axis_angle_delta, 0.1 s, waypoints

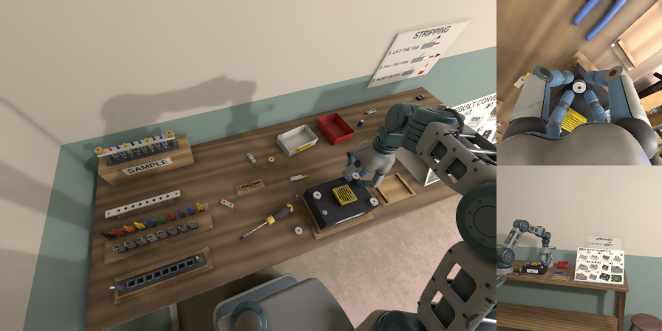R 423 413 105, 0 0 -100, -2 -100 0, 34, tips 0 -27 157, 27 0 158, 0 27 157, -27 0 157. Base. Head 70 58. Camera -36 228 696, 18 50 -85, 94 -34 0

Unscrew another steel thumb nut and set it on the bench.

position: -0.1 -0.1 0.0; rotation: -0.01 0.00 -1.00 1.4; gripper: 2.6; thumb: 0.0 0.3 0.0; index: -0.5 0.0 0.0; middle: 0.0 -0.4 0.0; ring: 0.4 0.0 0.0
base: 0.0 0.0 0.0
head: -0.7 0.0
